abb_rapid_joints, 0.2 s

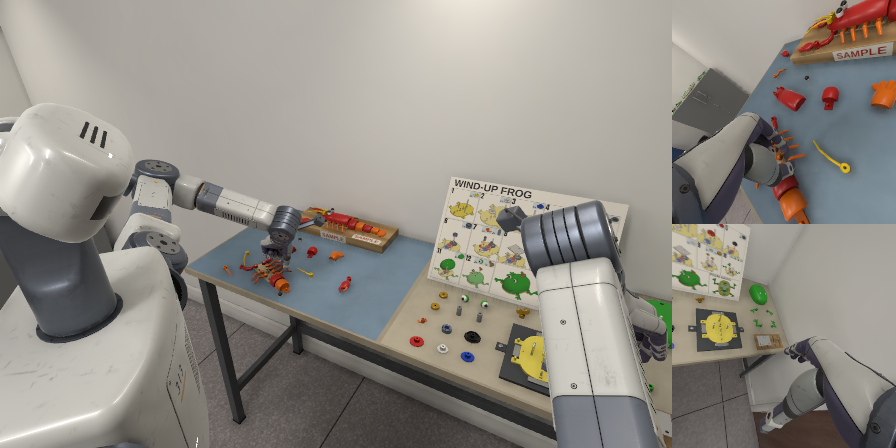R joints 94 32 -68 91 -118 93 -127, 633 -129 289, 0 0 -100, 100 0 0, 96, tips 15 -12 123, 21 106 124, 4 106 125, -13 107 122, -28 104 102. L joints 51 98 -72 118 53 -91 127, 334 578 36, 0 2 -100, 16 -99 -2, 5, tips 15 -33 124, 16 -61 126, 6 -43 74, -10 -41 66, -22 -39 59. Torso joints 601. Base. Camera 228 -386 685, 24 85 -48, 96 -29 -3
T_ROB_R: MoveAbsJ [94.2,31.6,-67.9,90.5,-117.5,93.3,-127.3], vmax, fine, tool0;
T_ROB_R: g_MoveTo 96.0;
T_ROB_R: Set_thumb [14.9,-12.0,123.1];
T_ROB_R: Set_index [21.1,105.6,124.2];
T_ROB_R: Set_middle [3.9,106.3,125.3];
T_ROB_R: Set_ring [-12.5,106.7,121.6];
T_ROB_R: Set_little [-28.1,104.4,102.2];
T_ROB_L: MoveAbsJ [51.3,97.8,-72.3,118.2,52.8,-91.4,126.8], vmax, fine, tool0;
T_ROB_L: g_MoveTo 4.6;
T_ROB_L: Set_thumb [14.6,-32.5,124.1];
T_ROB_L: Set_index [15.6,-61.1,125.6];
T_ROB_L: Set_middle [6.5,-43.2,73.7];
T_ROB_L: Set_ring [-10.2,-40.8,65.5];
T_ROB_L: Set_little [-21.9,-39.4,59.1];
Set_torso [601.2];
Set_base [0.0,0.0,0.0];

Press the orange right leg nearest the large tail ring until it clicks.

T_ROB_L: MoveAbsJ [52.3,98.4,-71.8,117.8,57.4,-92.2,132.7], vmax, fine, tool0;
T_ROB_L: g_MoveTo 5.8;
T_ROB_L: Set_thumb [14.7,-31.8,124.1];
T_ROB_L: Set_index [15.5,-61.9,125.7];
T_ROB_L: Set_middle [6.5,-43.3,73.7];
T_ROB_L: Set_ring [-10.3,-39.9,65.8];
T_ROB_L: Set_little [-21.7,-39.2,59.3];
Set_base [-0.1,-0.1,0.0];
